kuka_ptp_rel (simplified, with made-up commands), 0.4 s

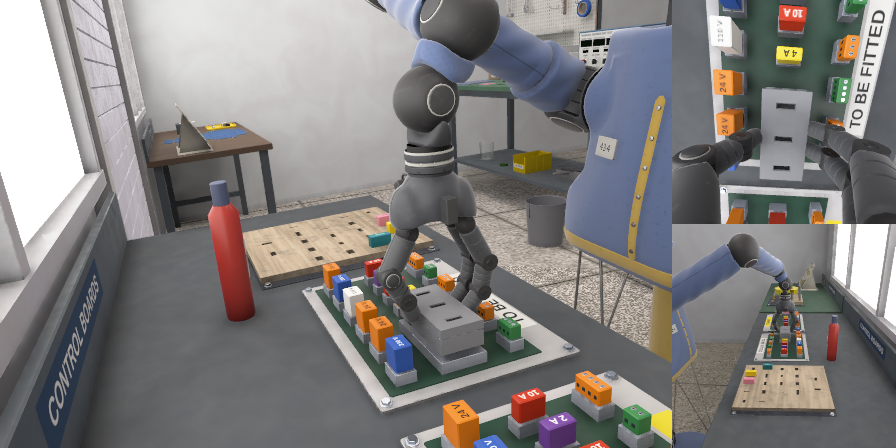R joints 122 -5 -108 90 -69 32 2, 676 257 1012, -1 0 -100, -100 -6 1, 53, tips 0 -38 176, 15 37 178, -15 37 178. Torso joints 578. Base. Camera 932 838 1330, -21 -93 -30, -96 25 -11

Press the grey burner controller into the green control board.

PTP_REL {A1 -0.22, A2 -0.10, A3 -0.06, A4 -0.03, A5 0.08, A6 -0.20, A7 0.08}
GRIP(38.4)
